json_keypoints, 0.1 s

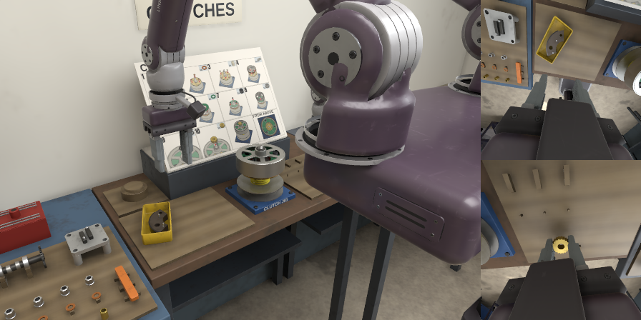R 439 -191 46, 0 0 -100, 8 -100 0, 29. L 439 262 195, -1 1 -100, 0 -100 -1, 52. Base. Camera -197 532 532, 74 -51 -44, -57 -82 -1
{"right": {"points": [439.8, -191.7, 165.9, 437.6, -167.0, 46.0, 441.3, -215.8, 45.9]}, "left": {"points": [440.1, 260.8, 315.2, 439.5, 225.8, 194.8, 439.3, 298.2, 195.5]}, "base": [0.0, 0.0, 0.000]}

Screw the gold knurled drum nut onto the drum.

{"right": {"points": [442.6, -177.1, 186.6, 438.6, -167.4, 66.6, 445.5, -186.4, 66.6]}, "left": {"points": [440.1, 261.2, 315.1, 439.6, 226.0, 194.8, 439.3, 298.4, 195.4]}}
